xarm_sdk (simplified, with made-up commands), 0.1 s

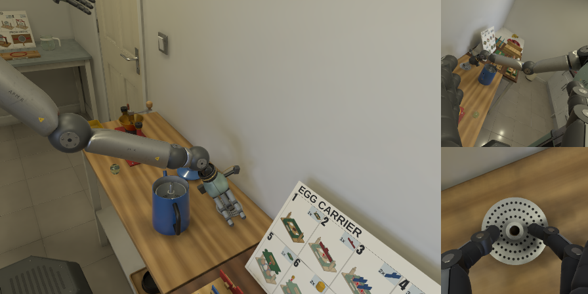R 702 -481 30, 48 -20 -85, -37 -93 1, 34, tips 0 -27 145, 23 99 133, 0 24 146, -23 100 132. L 476 224 590, 1 -99 -12, -90 -6 43, 126, tips 0 76 145, 23 -74 147, 0 -74 147, -23 -74 147. Base. Camera 129 -1066 773, 56 64 -54, 78 -62 7
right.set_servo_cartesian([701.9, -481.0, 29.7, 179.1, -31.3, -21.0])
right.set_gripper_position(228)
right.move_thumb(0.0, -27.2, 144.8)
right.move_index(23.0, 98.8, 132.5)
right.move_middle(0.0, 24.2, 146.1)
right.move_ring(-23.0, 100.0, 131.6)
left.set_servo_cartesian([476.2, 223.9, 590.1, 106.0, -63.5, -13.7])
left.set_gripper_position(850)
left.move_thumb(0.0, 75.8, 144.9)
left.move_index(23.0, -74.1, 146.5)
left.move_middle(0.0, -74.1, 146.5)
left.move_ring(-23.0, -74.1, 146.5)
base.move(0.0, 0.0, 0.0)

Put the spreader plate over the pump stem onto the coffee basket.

right.set_servo_cartesian([702.1, -481.4, 24.5, 179.0, -31.3, -21.0])
right.set_gripper_position(177)
right.move_thumb(0.0, -22.2, 143.8)
right.move_index(23.0, 101.8, 130.5)
right.move_middle(0.0, 17.2, 145.1)
right.move_ring(-23.0, 101.4, 130.2)
left.set_servo_cartesian([475.9, 223.9, 590.2, 106.0, -63.5, -13.7])
base.move(0.0, 0.2, 0.0)
